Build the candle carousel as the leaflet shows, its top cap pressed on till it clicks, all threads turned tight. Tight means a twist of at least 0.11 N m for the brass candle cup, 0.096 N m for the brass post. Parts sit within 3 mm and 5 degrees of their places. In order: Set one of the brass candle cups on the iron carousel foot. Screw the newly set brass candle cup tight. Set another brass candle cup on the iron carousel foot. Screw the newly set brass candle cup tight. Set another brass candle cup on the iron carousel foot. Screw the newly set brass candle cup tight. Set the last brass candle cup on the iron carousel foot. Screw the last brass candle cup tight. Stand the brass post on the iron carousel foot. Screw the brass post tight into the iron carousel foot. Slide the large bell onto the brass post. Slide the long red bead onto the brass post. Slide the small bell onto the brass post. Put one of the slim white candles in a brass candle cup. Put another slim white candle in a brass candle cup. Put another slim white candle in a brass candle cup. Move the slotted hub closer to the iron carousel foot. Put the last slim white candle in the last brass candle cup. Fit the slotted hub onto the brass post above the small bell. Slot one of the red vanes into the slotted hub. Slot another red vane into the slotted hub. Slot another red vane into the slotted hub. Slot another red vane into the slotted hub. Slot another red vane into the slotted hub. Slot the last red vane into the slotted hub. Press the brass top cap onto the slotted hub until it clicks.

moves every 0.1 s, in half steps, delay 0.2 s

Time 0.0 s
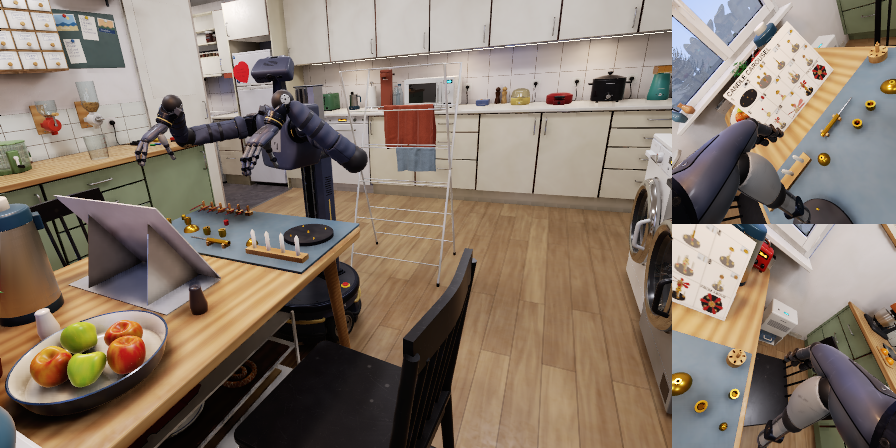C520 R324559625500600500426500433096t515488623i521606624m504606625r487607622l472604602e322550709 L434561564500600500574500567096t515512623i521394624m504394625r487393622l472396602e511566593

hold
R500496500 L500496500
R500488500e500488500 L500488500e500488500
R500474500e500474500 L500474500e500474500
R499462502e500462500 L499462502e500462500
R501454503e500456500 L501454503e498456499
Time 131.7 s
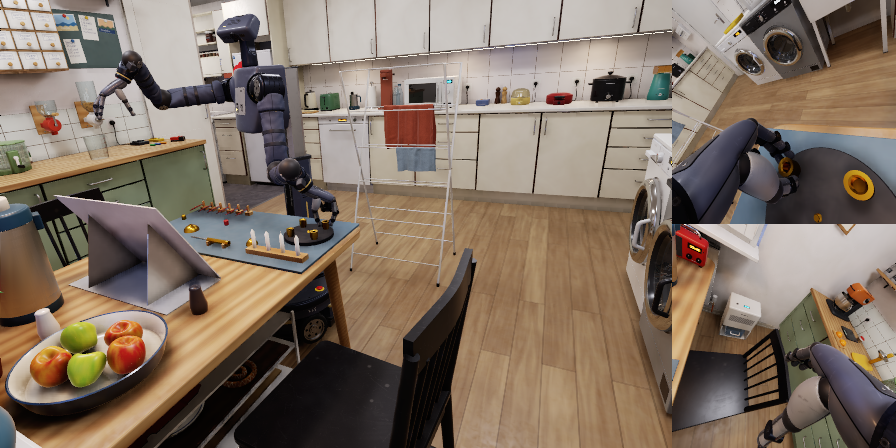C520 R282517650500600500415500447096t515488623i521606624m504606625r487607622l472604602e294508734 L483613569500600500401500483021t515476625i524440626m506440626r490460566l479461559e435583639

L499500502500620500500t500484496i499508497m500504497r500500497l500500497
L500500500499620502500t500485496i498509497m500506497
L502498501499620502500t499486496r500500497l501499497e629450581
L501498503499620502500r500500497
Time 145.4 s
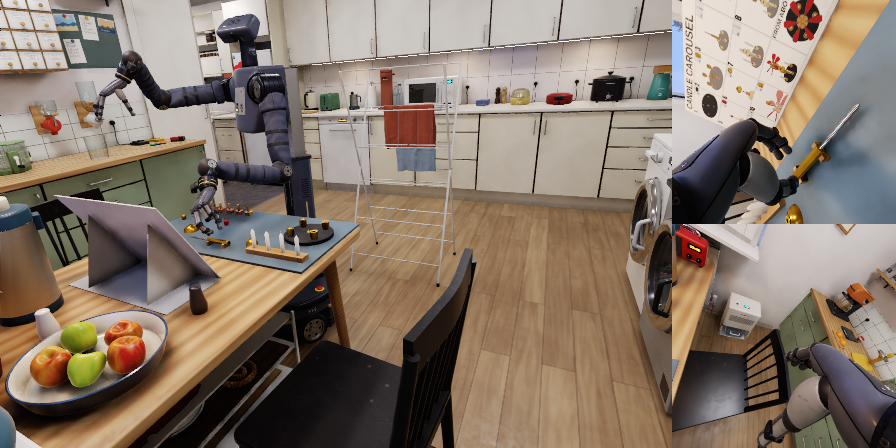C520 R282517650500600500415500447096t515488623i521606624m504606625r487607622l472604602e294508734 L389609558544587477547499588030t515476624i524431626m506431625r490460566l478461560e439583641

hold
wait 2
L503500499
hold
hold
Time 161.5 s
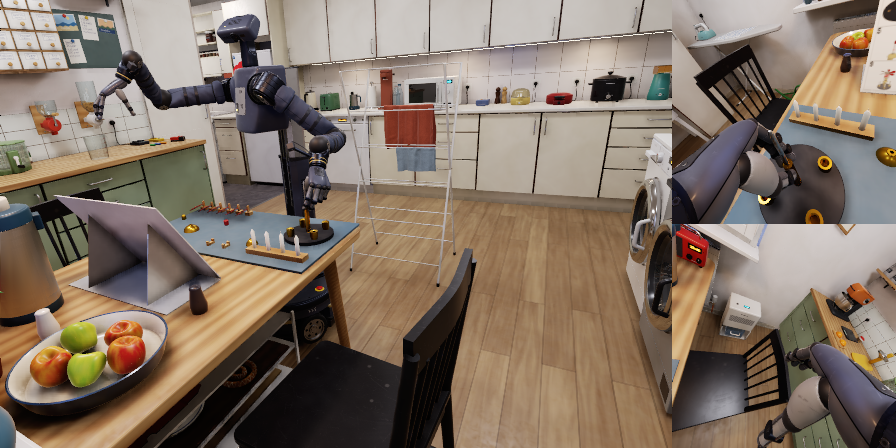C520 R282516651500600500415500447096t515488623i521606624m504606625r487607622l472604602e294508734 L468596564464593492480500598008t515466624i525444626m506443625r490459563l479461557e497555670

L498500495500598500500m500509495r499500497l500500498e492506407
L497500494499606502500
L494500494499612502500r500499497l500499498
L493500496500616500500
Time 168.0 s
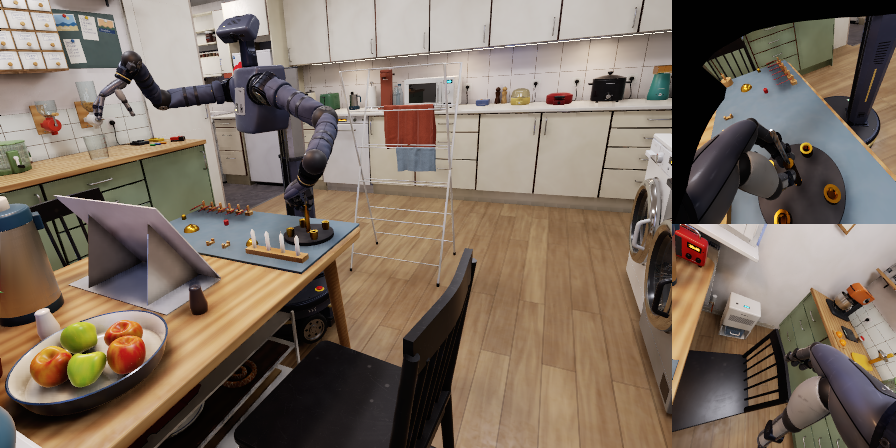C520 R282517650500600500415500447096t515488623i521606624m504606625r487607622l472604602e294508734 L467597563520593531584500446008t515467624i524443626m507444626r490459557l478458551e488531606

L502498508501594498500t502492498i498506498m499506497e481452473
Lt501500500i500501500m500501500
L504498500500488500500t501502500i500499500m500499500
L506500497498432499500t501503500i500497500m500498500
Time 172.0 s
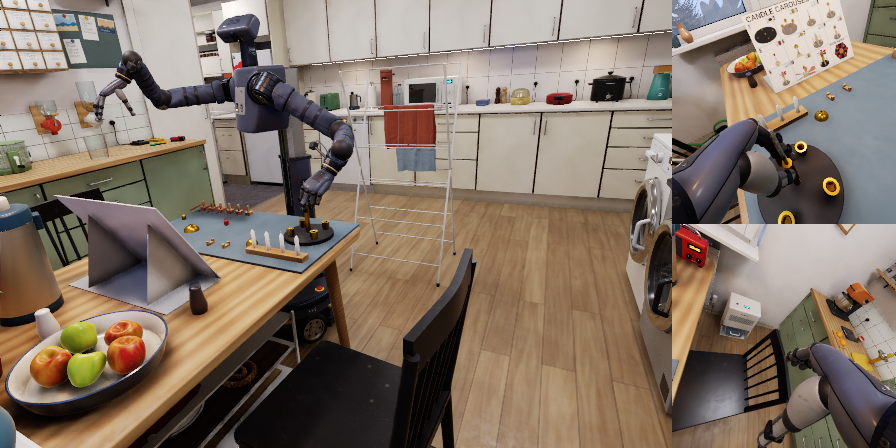C520 R282517651500600500415500447096t515488623i521606624m504606625r487607622l472604602e294508734 L468597563472593525566500575007t514465624i525444626m506442625r490459557l479460552e501549649

L492500498500616500500t503483494r499499499l500499499e460448366
L493500501500616500500e452446380
L492500502500616500500e449440394
L494498503500616500500e453426408
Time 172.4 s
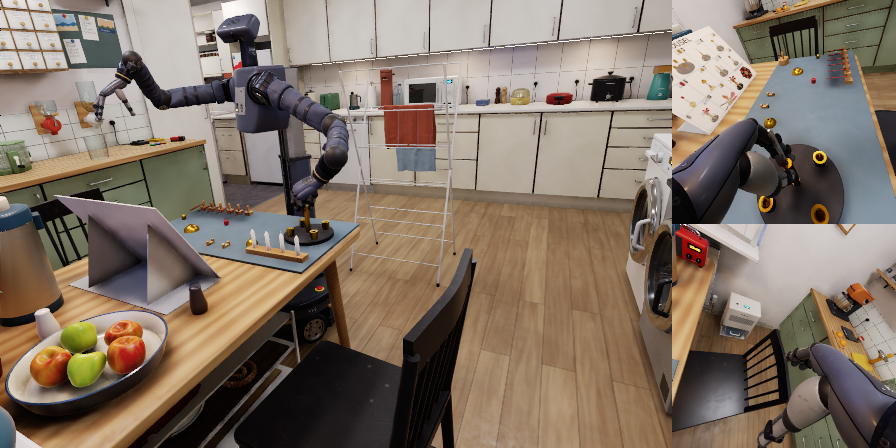C520 R282517650500600500415500447096t515488623i521606624m504606625r487607622l472604602e294508734 L467597563500593537600500499008t513466624i524444626m506442625r490458556l478458551e495540621

L495498504500616500500e458420424
L496498507500616500500e462426440
L498500508500614500500t503485495i498510496m500508496r500499500e473442462
L499500506500576500500t501494499i499504499m500503499
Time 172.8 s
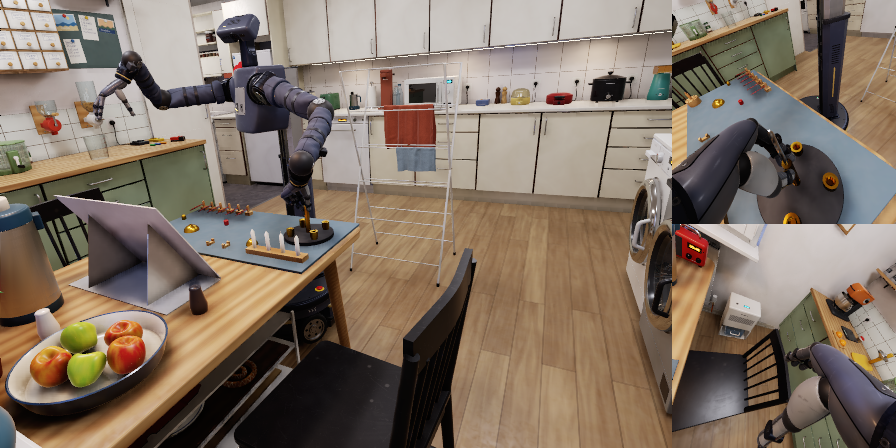C520 R282517650500600500415500447096t515488623i521606624m504606625r487607622l472604602e294508734 L467597563529593524564500423008t513465624i524444626m506442625r490458556l478458551e485525601

L501500503500524500500t500501500i500499500m500499500r500501500
L501500498500462500500t501502500i500498500m500498500r500501500
L503500495500414500500t501503500i500497500m500497500
L503502495499388502500t501504500i500496500m500497500
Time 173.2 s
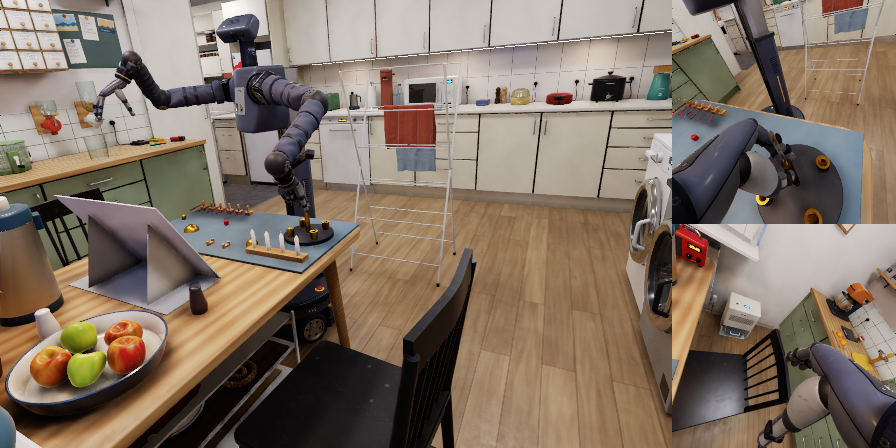C520 R282517651500600500415500447096t515488623i521606624m504606625r487607622l472604602e294508734 L467596563536593511529500404010t512467625i524443626m506441626r490458556l478458551e481517596

L506504497499384502500t501504500i500490499m500494500r500500503l500501503e545534550
L508502498500384500500i499493499m500496500r500501504
L507500499500384500500t501501500i500496500l501502506
L506500501498384499500t501500500r500501506l501501503e563566617
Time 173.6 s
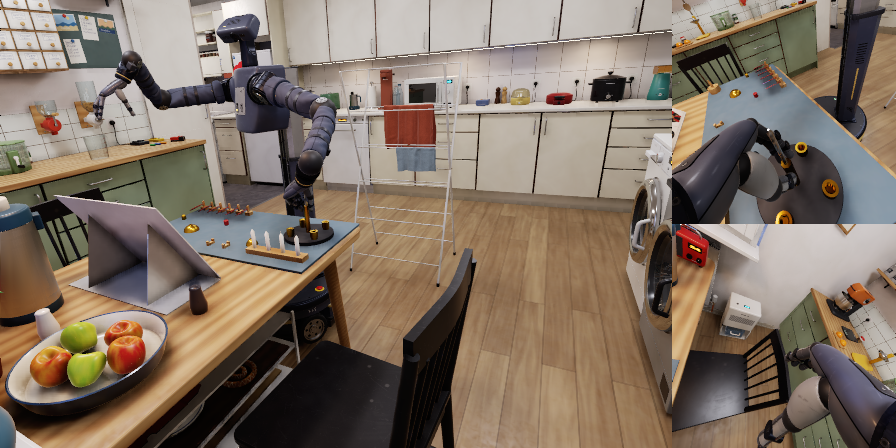C520 R282517650500600500415500447096t515488623i521606624m504606625r487607622l472604602e294508734 L468597563517593533589500454021t514471624i524436626m506435626r490459558l478459552e487524602

L509500500498384499500i500501500l500500503e548586636
L508500502498384499500r500500504l500500502e527594645
L507500504498384499500r500500502e517576647
L503498506498384499500e502564645
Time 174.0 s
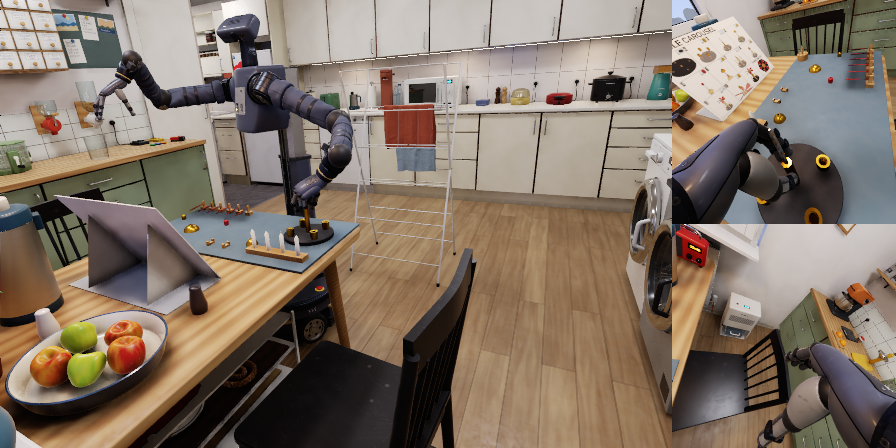C520 R282516650500600500415500447096t515488623i521606624m504606625r487607622l472604602e294508734 L468597563486593535593500537023t515472624i524434626m506434626r490460564l478460557e499537625

L503498506498386499500r500500501l501500501e486558636
L502498508497390501500
L499500506497396501500e468542599
L496500507497402501500l500501501
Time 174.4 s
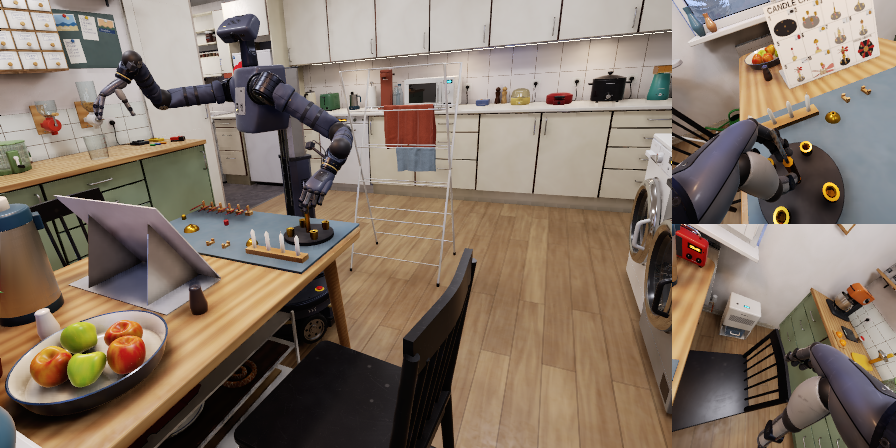C520 R282517651500600500415500447096t515488623i521606624m504606625r487607622l472604602e294508734 L469597563465593514535499594022t515472624i524434626m506434626r490460566l479460559e500551654

L494500506498408499500
L495500504500412500500t500497500i500503500m500503500
L494500503500408500500t500495500i500506500m500506500
L494500503500402500500t500495500i500506500
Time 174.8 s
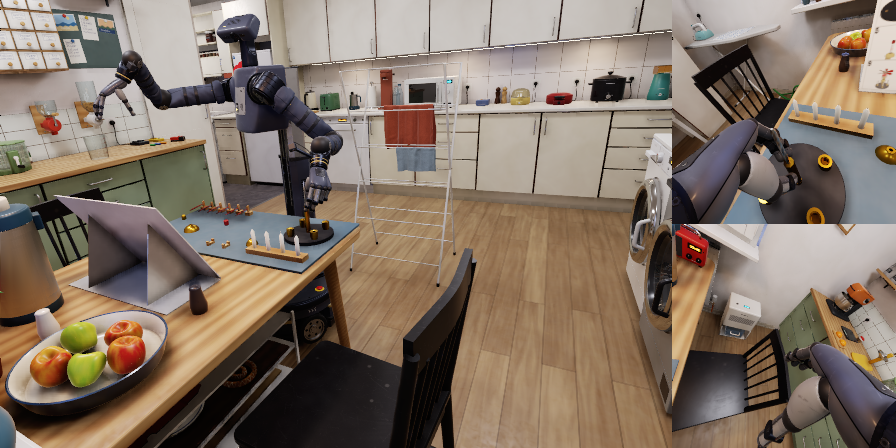C520 R282516651500600500415500447096t515488623i521606624m504606625r487607622l472604602e294508734 L469597564465593487465500594022t515472624i524435626m506434626r490460566l478461560e491562672

L494498503501424498500t500495500i500506500m500506500e404560474
L496498500501462498500t501500500i500506500m500506500
Li500506500m500506500
Li500501499m500506499
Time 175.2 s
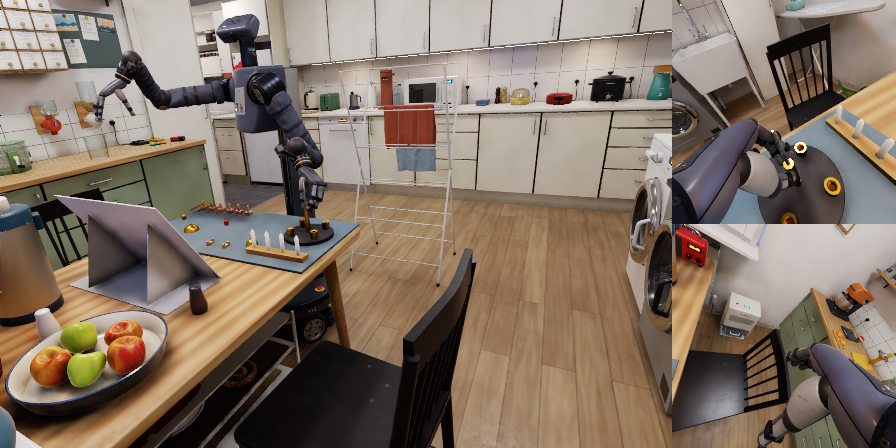C520 R281517651500600500415500447096t515488623i521606624m504606625r487607622l472604602e294508734 L468596564477592469419500559012t514468625i524441626m506442626r490460566l478461560e469577671

L499502497500528500500t502493499i499503499m500502499
L500502496500570500500t502485496i499506498m500503498r500500498l501499498
L500502496500596500500t502481494i498509497m499505496r500500497
L501500494500598500500t502481494i498510496m499508496r500500497l501500497
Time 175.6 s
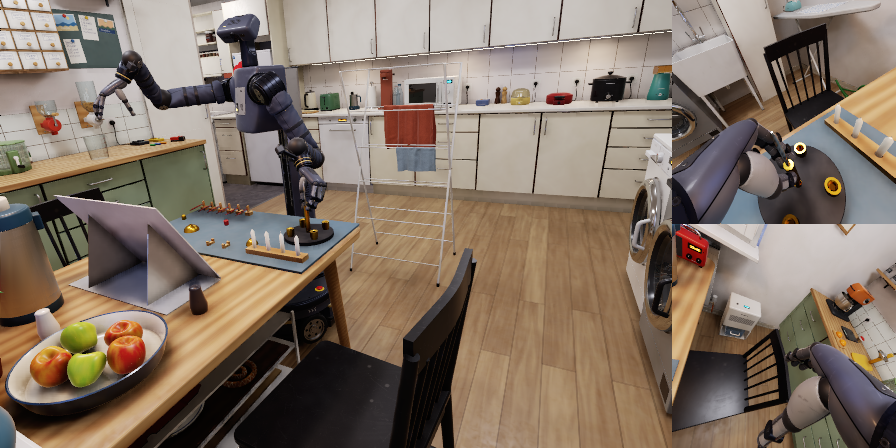C520 R282517651500600500415500447096t515488623i521606624m504606625r487607622l472604602e294508734 L469597564474593472427500568010t514469625i524443626m506445626r490460566l478461560e470577671

L501500494500596500500m499510495r500500497l501500497
L501500494500594500500r500500497e586408452
L500500496500592500500r500500497l500500498
L498502495500596500500r500500497l500500498e517478416
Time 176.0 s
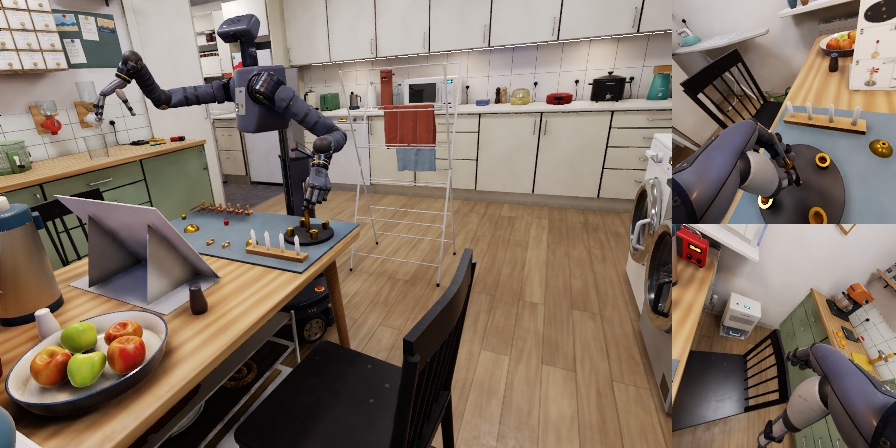C520 R282516650500600500415500447096t515488623i521606624m504606625r487607622l472604602e294508734 L468597563463593496490500599008t514467624i524444626m506444626r490460562l479461556e495557670

L497502494502604501500e492500395
L496500495502612501500r500499497l500499498
L493500496500616500500
L492500498500616500500
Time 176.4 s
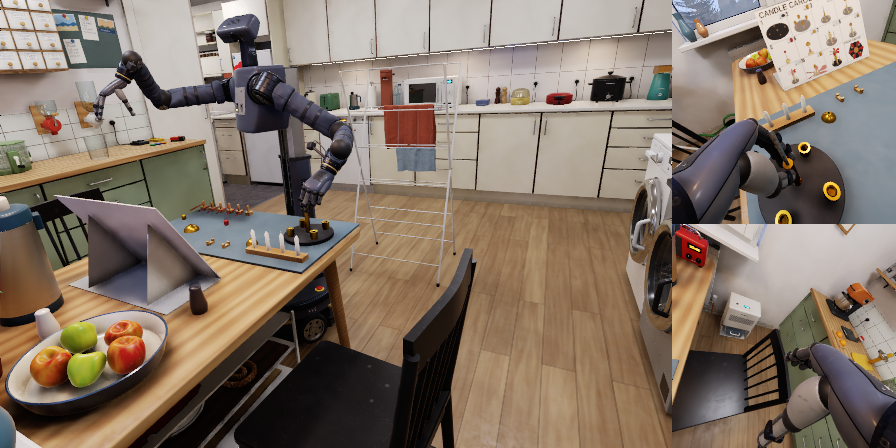C520 R282516651500600500415500447096t515488623i521606624m504606625r487607622l472604602e294508734 L468597563470593522558500581008t514466624i524444626m506444626r490460559l479460554e501550652

L493500501500616500500r500499499l500499499e468448363
L492500502500618500500
L494500503500618500500e449448390
L494500503501616498500r499499499l500499499e450436404
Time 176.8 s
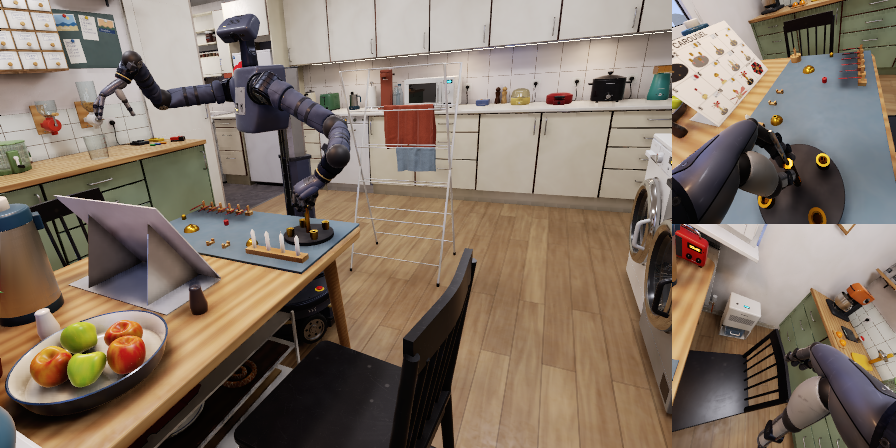C520 R282517650500600500415500447096t515488623i521606624m504606625r487607622l472604602e294508734 L467597563501593537600500498008t514467624i524444626m506444626r490459557l478459552e493539617

L494500506501616498500e455422416
L496500507500616500500e459416429
L498500508500616500500e468430450
L501500507500598500500e482454474
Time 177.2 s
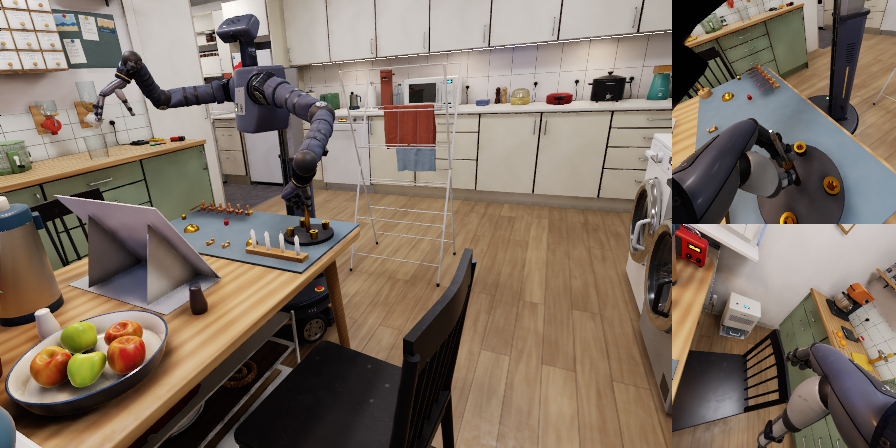C520 R282517651500600500415500447096t515488623i521606624m504606625r487607622l472604602e294508734 L467597563526593527572500430008t513466624i524444626m506444626r490458556l478458551e485528603

L502500505500554500500
L503500502500518500500
hold
hold
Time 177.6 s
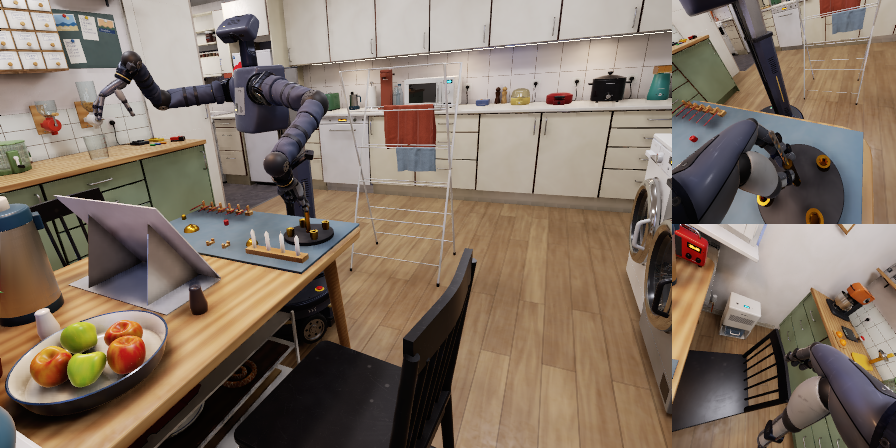C520 R281517650500600500415500447096t515488623i521606624m504606625r487607622l472604602e294508734 L467597563536593509523500403007t512466624i524444626m506443626r490458556l478458551e481517596

L502500501500500500500
hold
hold
Lt506484495i497511496m500512494r500499499
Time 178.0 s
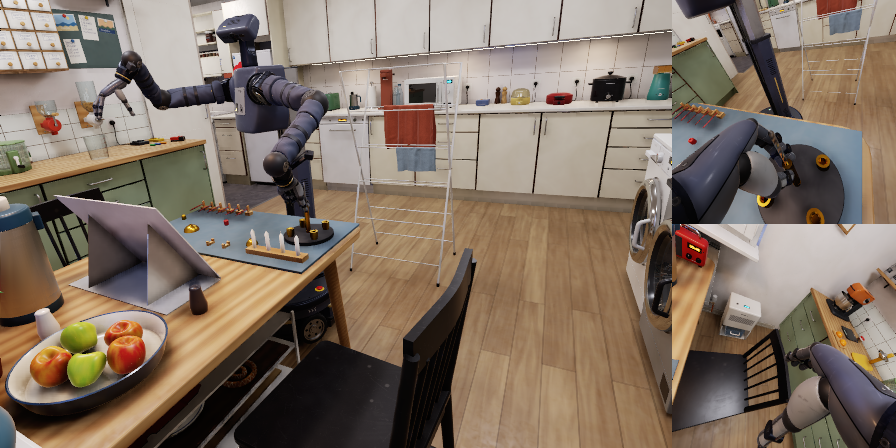C520 R281517650500600500415500447096t515488623i521606624m504606625r487607622l472604602e294508734 L467597563536593509523501403007t512466624i524444626m506443626r490458556l478458551e481517596

L502500501498498499500t504489497i498508497m500508496r500499500
L502500501498494499500t501497499i500502499m500502499r500500501
L503500499498480499500t500501500i500499500m499499500r500501500
L504500497498442499500t500502500i500498500m500498500
L505502496498404499500t501503500i500497500m500497500
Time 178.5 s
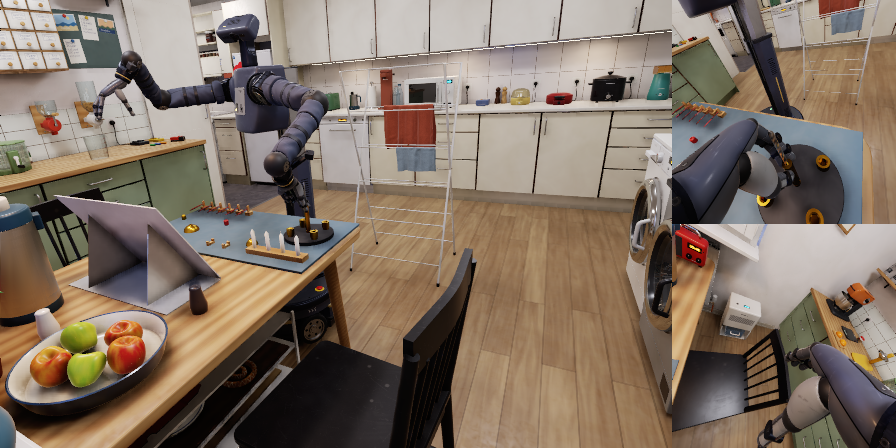C520 R282517650500600500415500447096t515488623i521606624m504606625r487607622l472604602e294508734 L467596563536593510526500403009t511466624i525443626m506442626r490458556l478458551e481517596

L505504496499386502500t501504500i500495500m500496499r500500501l500500501e532536536
L505504496499384502500t502505500i500492500m500493499r500500503l500501501
L506502497500384500500t502503500i499494500m500495499r500501504l500502503
L507500499500384500500t502501500r500501507l501502506e566550599
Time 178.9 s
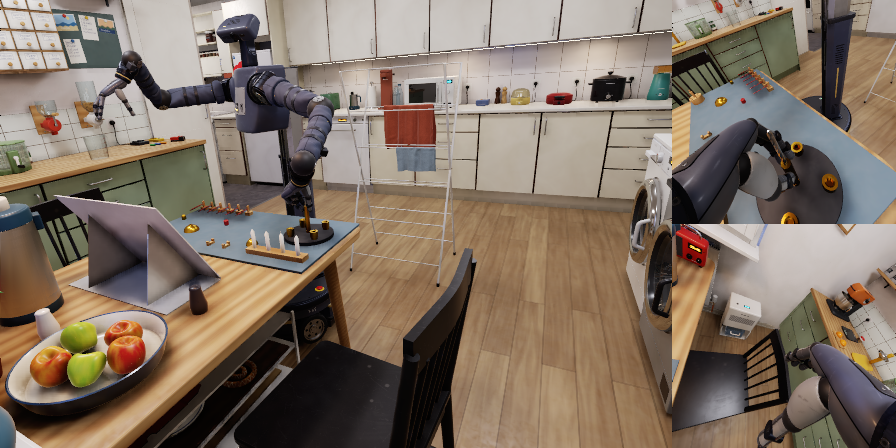C520 R282517650500600500415500447096t515488623i521606624m504606625r487607622l472604602e294508734 L468597563522593530581500441017t512470624i525439626m506438626r490458557l478458551e485523600

L509498500498384499500t502500500m500501500l501501503e561570621
L508500502498384499500r500500504l501502503e546582640
L507500504498384499500i500501499r500500502l501501503e526586647
L507500504498384499500r500500502e514570647
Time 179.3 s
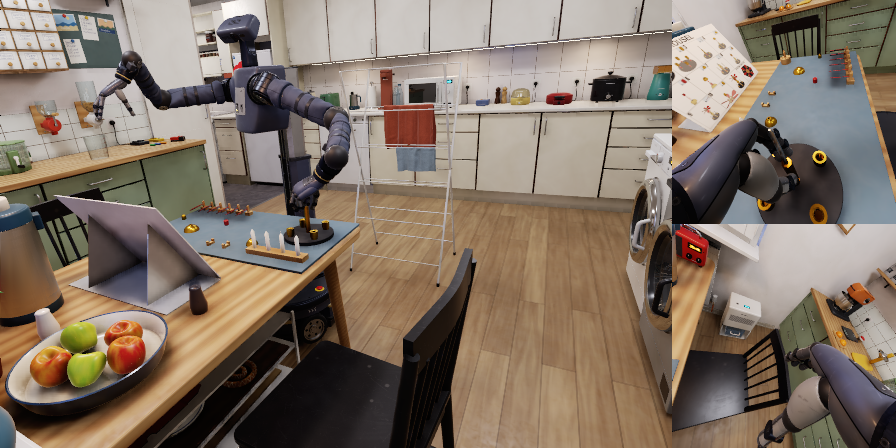C520 R282517650500600500415500447096t515488623i521606624m504606625r487607622l472604602e294508734 L468597563492593537598500522023t514472624i524434626m506434625r490459564l478460556e497534619

L504498505498384499500e495566646
L503498506497384501500l500500501e480558635
L501498507497390501500
L498498508497398501500e465544592
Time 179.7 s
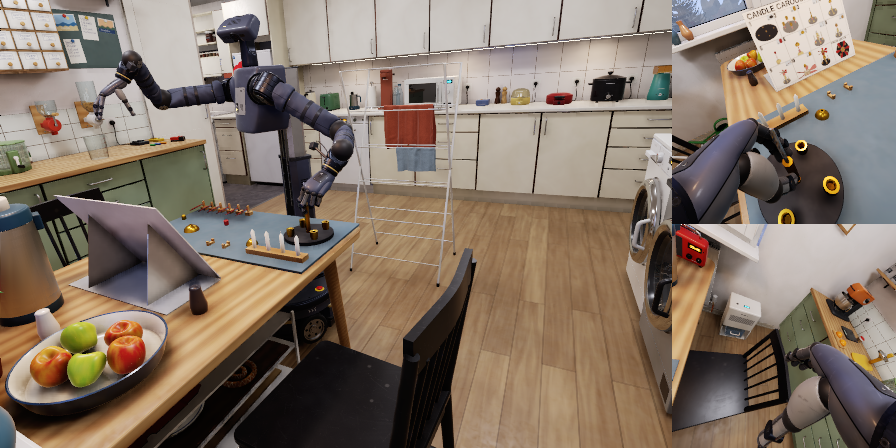C520 R282516651500600500415500447096t515488623i521606624m504606625r487607622l472604602e294508734 L469597563468593519548499588022t515472624i524435625m506435626r490459566l479461559e501549649

L496498507498404499500e443558569
L495498504498410499500e434564545
L496498503498412499500t500496501i500503501m501505500
L495500504498406499500
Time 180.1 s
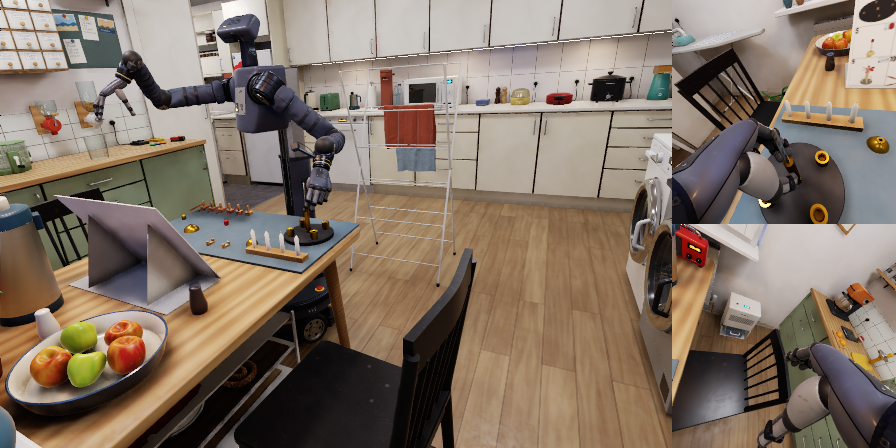C520 R282516651500600500415500447096t515488623i521606624m504606625r487607622l472604602e294508734 L469597564463593492476499597022t515472624i524435625m506435626r490459566l479461559e494559670

L493500505500402500500t500495500i500504500m500506500
L494498503500432500500t500493500i500506500m500506500
Lt500498500i500506500m500506500
L499500497501496498500i500506500m500506500
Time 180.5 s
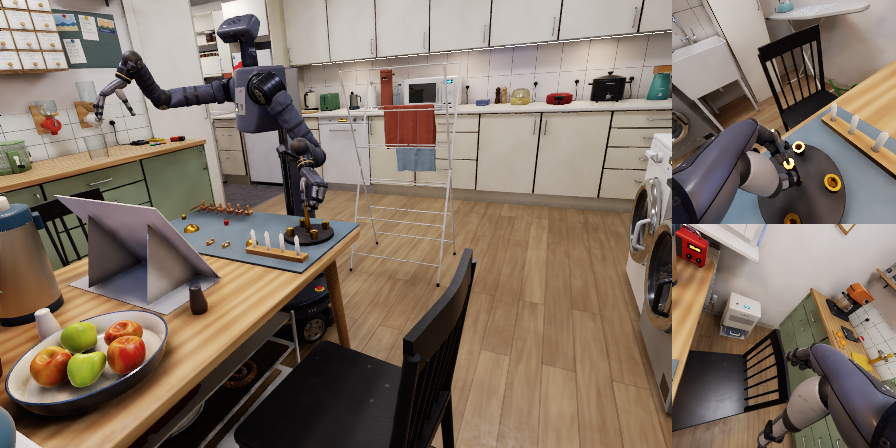C520 R282517651500600500415500447096t515488623i521606624m504606625r487607622l472604602e294508734 L468597564476592470421499562014t514469625i524439626m506441626r490459566l479461559e472576672

L501500498501506498500t501494498i500502499m500502499
L502502497501540498500t502485496i499504498m499504497r500500498l500499499
L501502494501580498500t502479493i498506497m499506496r500500497l501500497e611432523
L503500495500598500500t502478493i498508497m499508496l501500497
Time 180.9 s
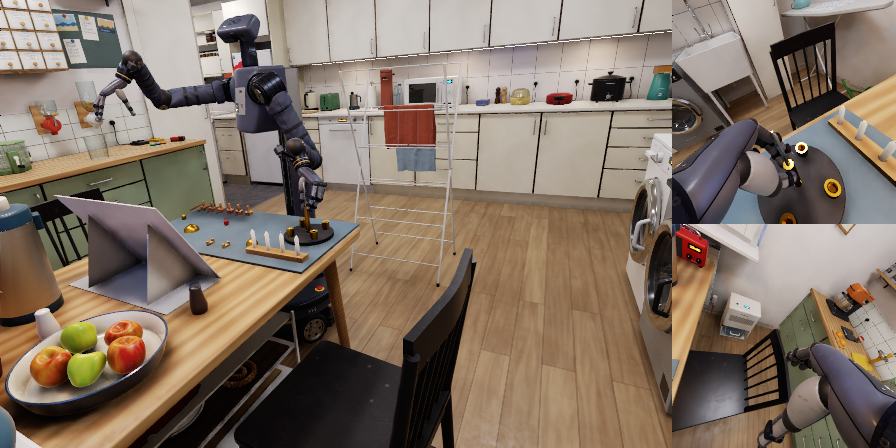C520 R282517651500600500415500447096t515488623i521606624m504606625r487607622l472604602e294508734 L468597564475593472425500567009t514468625i524443626m506444626r490459566l479461559e471576671

L504500493499598502500r500500497l501499497
L504500493501594503500m500510495r500500497l501499497e601402467
L501500494500594500500e574418445
L499500493500594500500t502481493r500500497l500500498e544446428
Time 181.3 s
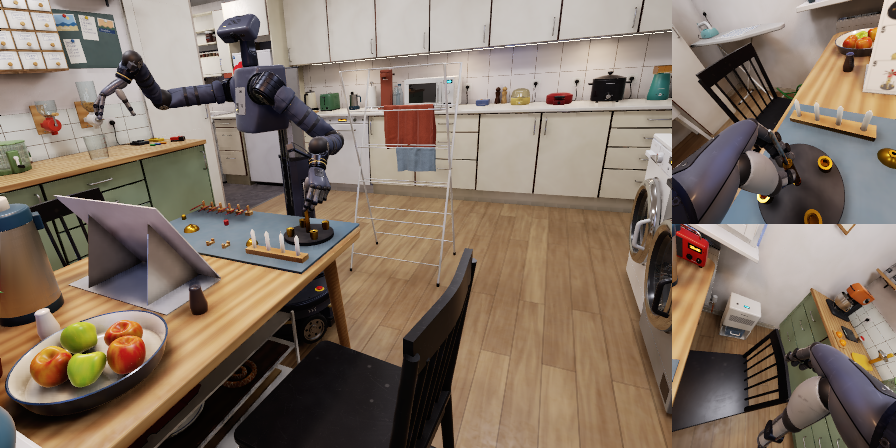C520 R282516651500600500415500447096t515488623i521606624m504606625r487607622l472604602e294508734 L468597564464593492478500597008t514466625i524442625m506443626r490459562l479460556e492561671

L499500493499598502500e508486411
L497500494499606502500r500499497l500500498e490498389
L494500494499612502500
L491500495500616500500
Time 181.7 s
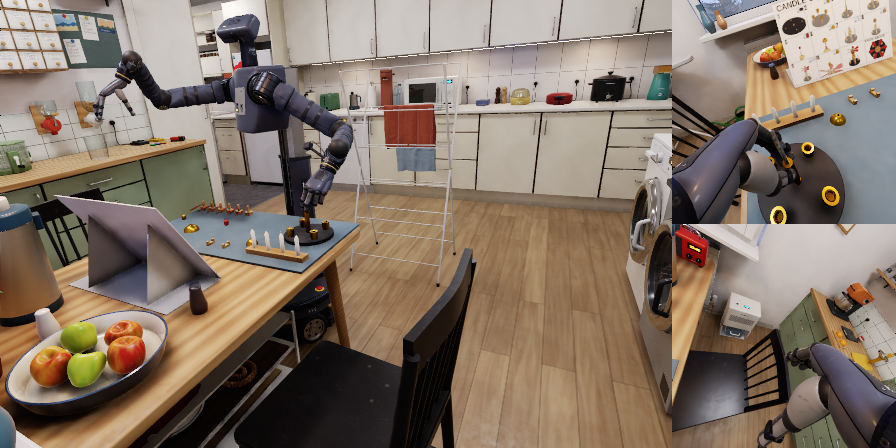C520 R282516651500600500415500447096t515488623i521606624m504606625r487607622l472604602e294508734 L468597563467593517546500589008t515465625i524442626m507442626r490459559l479460553e502550657

L492500498500616500500r500499498l500499499
L491500500500616500500e465444366
L492500502501618498500e454444376
L493500505501618498500
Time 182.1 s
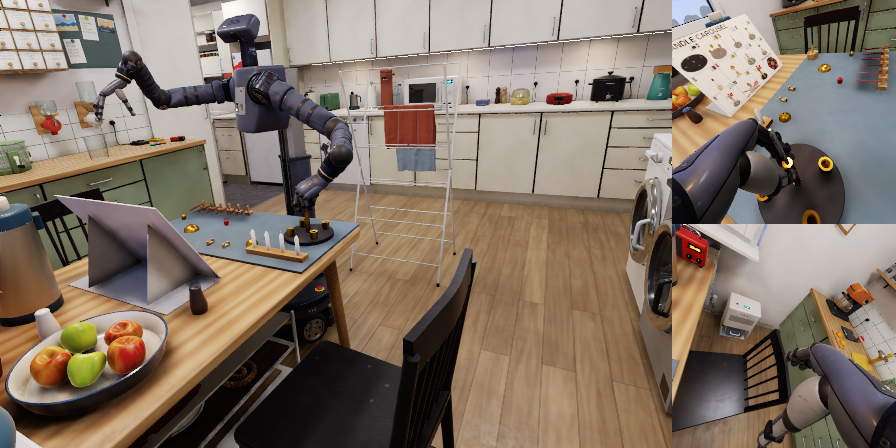C520 R282517650500600500415500447096t515488623i521606624m504606625r487607622l472604602e294508734 L468597563490593536597501524008t514466625i524442626m507443626r490458557l479459551e497544629

L493498505500616500500t502483495i499507498m499509496r499499499l500499500e452440409
L494498506500616500500t502482494i499508497m499510496e460418420
L496498507500616500500t502483495i498507497m499509496e463412434
L497498510500614500500i498508497m499510495e472432455
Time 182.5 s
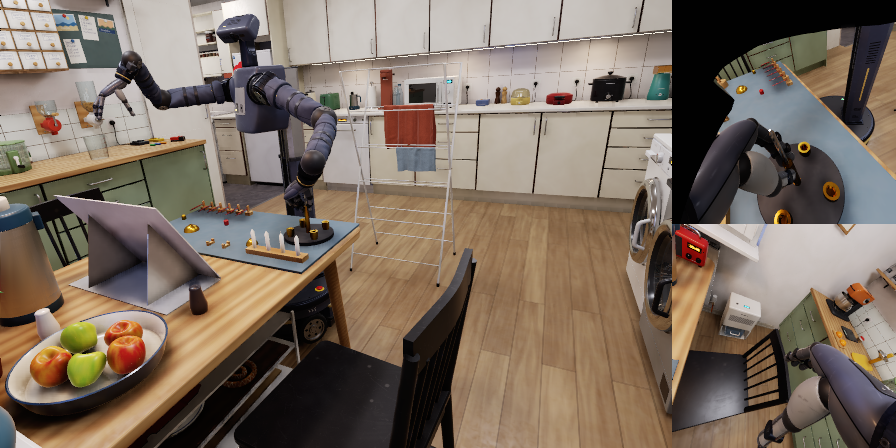C520 R282517650500600500415500447096t515488623i521606624m504606625r487607622l472604602e294508734 L467597563522593530581500442008t514466625i524442626m506442626r490457556l478459551e487532606

L500500509500584500500t502492498i499504499m500505498
L500500504500534500500t501500500i501500500m501500500
L503500499500474500500t501502500i500498500m501498500
L505500496500422500500t501503500i500497500m500497500
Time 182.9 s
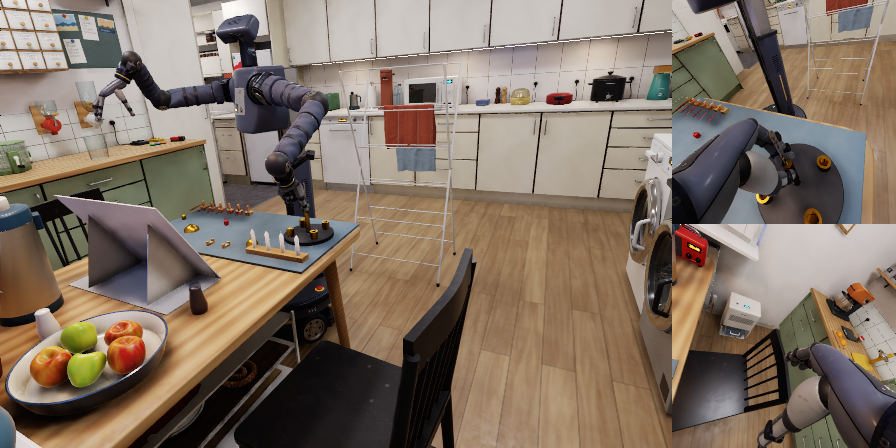C520 R281517650500600500415500447096t515488623i521606624m504606625r487607622l472604602e294508734 L467597563536593509526500403009t513466625i524442626m506442626r490457556l478458551e481518596

L505502496500392500500t501504500i500496500m500496500e525534530
L506502497500382500500t500505499i500494500m500494499r500502502l500501502
L508502498500384500500t500503500r500501504
L508502498499384502500m500497500r501503505l501502506
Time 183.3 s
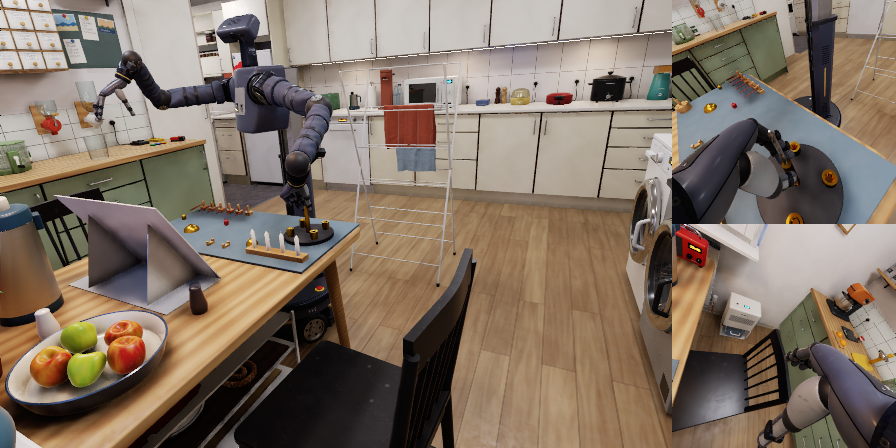C520 R282516650500600500415500447096t515488623i521606624m504606625r487607622l472604602e294508734 L467597563526593528574500433017t514470625i524438626m506438626r490457556l478458551e484522599

L507500499499384502500t501500500r500501506l501501503e564560611
L509498500498384499500m500501500e553580632
L510500503498384499500r500499503l500500502e537584644
L507500504498382499500r500500502e520576649
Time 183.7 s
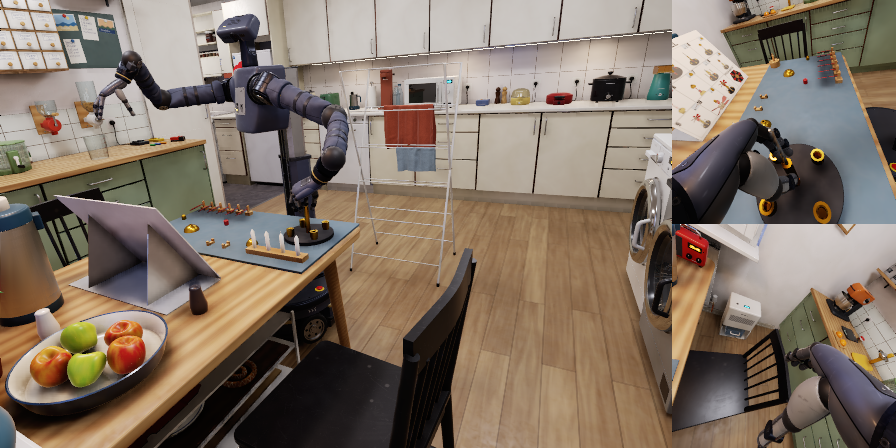C520 R282517650500600500415500447096t515488623i521606624m504606625r487607622l472604602e294508734 L468597563496593538599500511023t514472625i524434626m507434626r490460562l478460556e496532616

L506500506500382500500r500500502e505566647
L503498506498384499500r500500502l500500502e487564639
L502498508497388501500
L501498507497394501500e471542605
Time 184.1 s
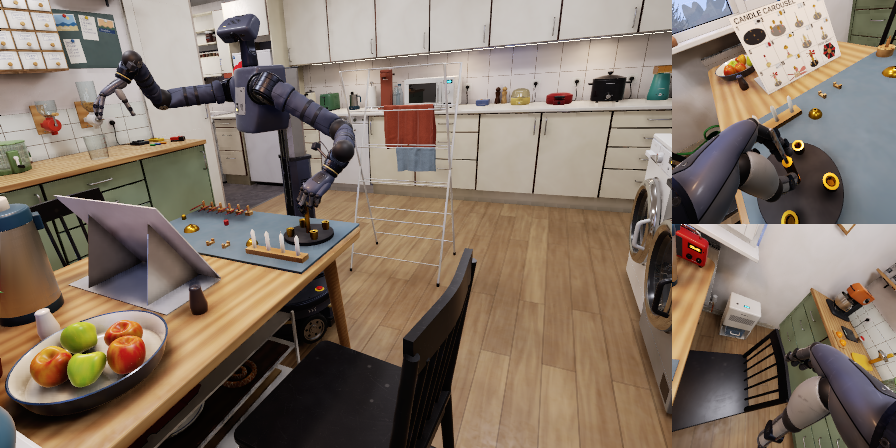C520 R282516651500600500415500447096t515488623i521606624m504606625r487607622l472604602e294508734 L469597563470593522557499582022t515472624i524434626m507435626r490460565l478460558e501547646

L499498506497400501500l501501501
L495498504498406499500
L495500504498412499500t500499500i500502500m500501500
L495500504498410499500t500495500i500506500m500506500
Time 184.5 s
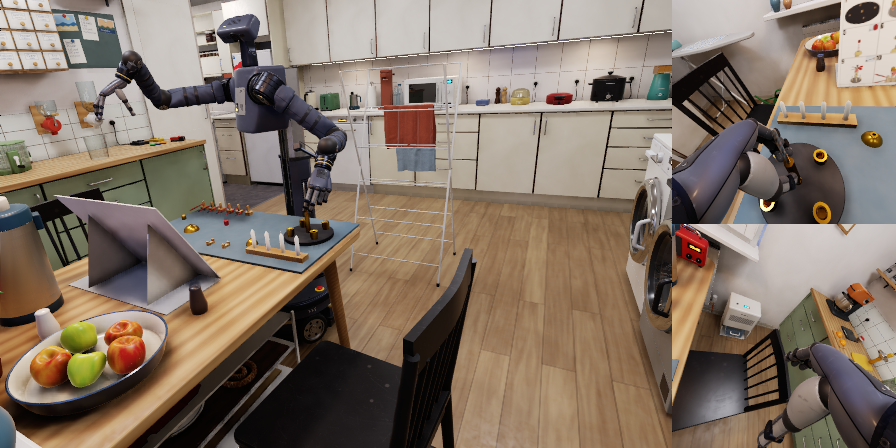C520 R282516651500600500415500447096t515488623i521606624m504606625r487607622l472604602e294508734 L469597564463593494484500599022t515472624i524434626m507435626r490460566l479461560e496557668

L493500505500402500500
L494498503500416500500t500495500i499506500m500506500
L496498500501454498500t501500500i499506500m500506500
L498500499i500506500m500506500
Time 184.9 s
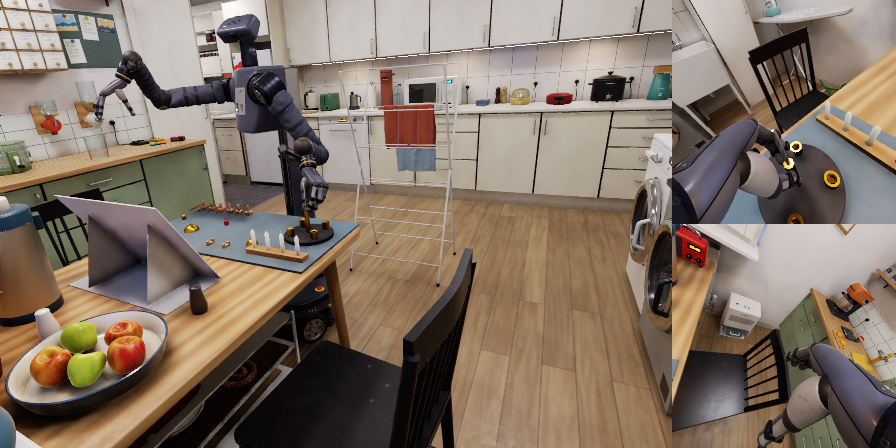C520 R282516651500600500415500447096t515488623i521606624m504606625r487607622l472604602e294508734 L468597564474592472426499567014t514468625i524440626m507440626r490460566l479461560e475574672

Li500502499m500506499
L500500500500500500500t501491498i499503498m499502498r500500499l500500499
Lt501483495i499505497m499504497r500500497l500500498
L498500499500520500500i499506498l501500497e531484510
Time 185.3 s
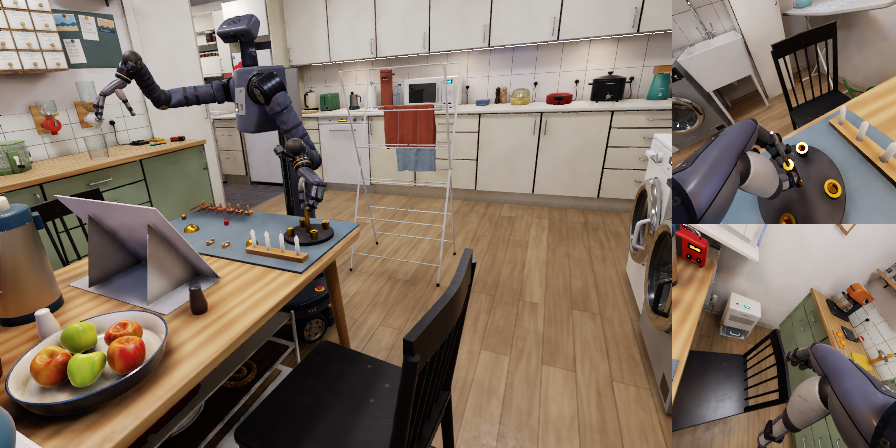C520 R282516651500600500415500447096t515488623i521606624m504606625r487607622l472604602e294508734 L469597564478593469418500558011t515470625i524444626m507445626r490460566l479461560e467578670

L502500497501562498500t501486496r500500497
L506502494500592500500t502485496i498508498m500507497r500500497l501499497
L506500494499598502500t503484495i498508497m500508496r500500497
L503500495499596502500t503482494i498509497m500509496r500500497l500500498
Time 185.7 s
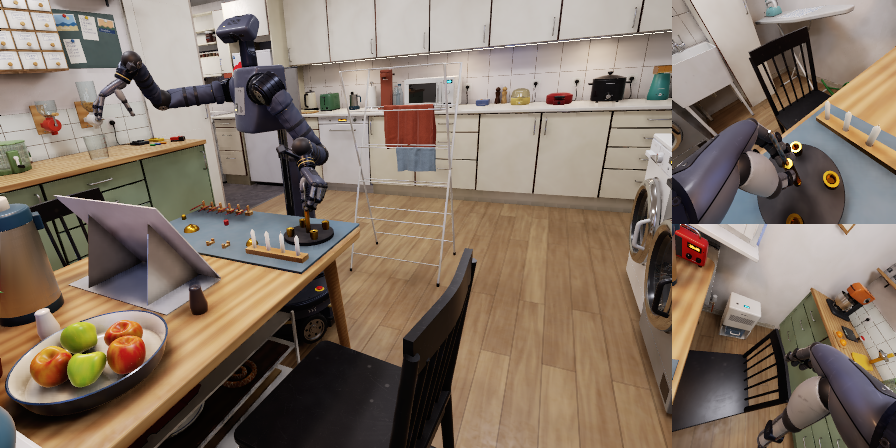C520 R281517651500600500415500447096t515488623i521606624m504606625r487607622l472604602e294508734 L468597564471593477438500579008t514467624i524443626m506443625r490460563l479461557e475574672

L501500494500594500500t502483494r500500497l500500498e590406456
L501502494500592500500l500500498
L498502495500594500500r500499497l500499498e522470419
L497500494500602500500e496498400
